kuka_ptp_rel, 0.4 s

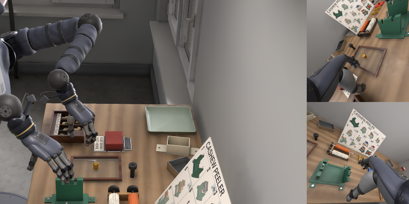R joints 63 70 -27 107 73 -96 25, 503 -404 215, 0 0 -100, 100 0 0, 96, tips 15 -12 123, 21 106 124, 4 106 125, -13 107 122, -28 104 102. L joints 110 17 -106 117 65 -70 91, 457 -41 78, 0 1 -100, -95 30 1, 58, tips 15 -10 124, 23 -83 126, 6 -84 126, -10 -40 66, -21 -39 60. Torso joints 555. Base. Camera 988 -1451 1121, -17 85 -51, 97 23 6

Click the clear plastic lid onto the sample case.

R: PTP_REL {A1 0.22, A2 -0.13, A3 -0.04, A4 -0.09, A5 -0.03, A6 -0.20, A7 -0.03}
L: PTP_REL {A1 -2.80, A2 -2.37, A3 0.15, A4 -13.93, A5 6.17, A6 14.04, A7 -26.06}
L: GRIP(39.2)
L: SET_thumb({thumb_x 0.0, thumb_y -4.6, thumb_z -0.4})
L: SET_index({index_x 0.0, index_y 6.5, index_z -0.4})
L: SET_middle({middle_x 0.0, middle_y 6.6, middle_z -0.4})
L: SET_little({little_x 0.2, little_y 0.9, little_z -0.2})
SET_torso({t1 -0.9})
